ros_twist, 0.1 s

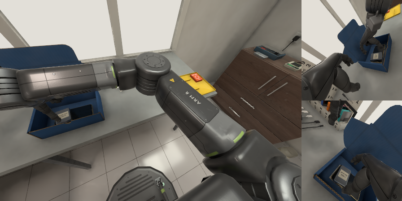R 516 192 82, 0 0 -100, 98 18 0, 85, tips 15 -3 124, 24 97 125, 6 96 125, -10 40 66, -22 39 59. L 504 364 164, 19 -18 -97, -70 67 -26, 65, tips 15 -7 124, 24 -87 125, 7 -87 125, -10 -41 67, -21 -39 60. Base. Head -24 40. Camera 185 -31 447, 53 -31 -79, -40 -91 10

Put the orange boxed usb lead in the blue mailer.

right_twist: {linear: {x: -0.012, y: -0.213, z: 0.056}, angular: {x: 0.00, y: 0.00, z: -0.04}}
right_gripper: {position: 0.085}
right_thumb: {thumb_x: 0.000, thumb_y: 0.000, thumb_z: 0.000}
right_index: {index_x: 0.000, index_y: 0.000, index_z: 0.000}
right_middle: {middle_x: 0.000, middle_y: 0.000, middle_z: 0.000}
right_ring: {ring_x: 0.000, ring_y: 0.000, ring_z: 0.000}
right_little: {little_x: 0.000, little_y: 0.000, little_z: 0.000}
left_twist: {linear: {x: 0.000, y: 0.000, z: 0.000}, angular: {x: 0.00, y: 0.00, z: 0.00}}
left_gripper: {position: 0.065}
left_thumb: {thumb_x: 0.000, thumb_y: 0.000, thumb_z: 0.000}
left_index: {index_x: 0.000, index_y: 0.000, index_z: 0.000}
left_middle: {middle_x: 0.000, middle_y: 0.000, middle_z: 0.000}
left_ring: {ring_x: 0.000, ring_y: 0.000, ring_z: 0.000}
left_little: {little_x: 0.000, little_y: 0.000, little_z: 0.000}
cmd_vel: {linear: {x: 0.000, y: 0.000}, angular: {z: 0.00}}
head: {pan: 0.00, tilt: 0.00}
